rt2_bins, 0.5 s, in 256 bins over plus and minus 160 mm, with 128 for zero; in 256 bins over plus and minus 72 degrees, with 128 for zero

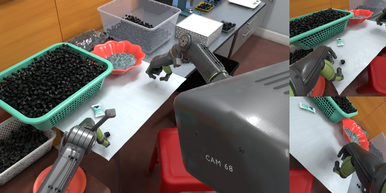R 534 -589 31, 0 -1 -100, 96 29 0, 5, tips 17 32 106, 18 62 107, 6 43 75, -10 40 66, -21 39 60. L 514 -227 22, -15 -47 -87, -95 31 0, 21, tips 16 -22 106, 17 -72 107, 6 -43 75, -10 -40 66, -21 -39 59. Camera 82 163 725, 42 -61 -67, -80 -59 4

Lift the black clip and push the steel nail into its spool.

0 125 136 111 128 128 128 242 128 128 128 128 128 128 128 128 128 128 128 128 128 128 128 128 128 128 128 128 128 199 128 128 128 128 128 128 128 128 128 128 128 128 128 128 128
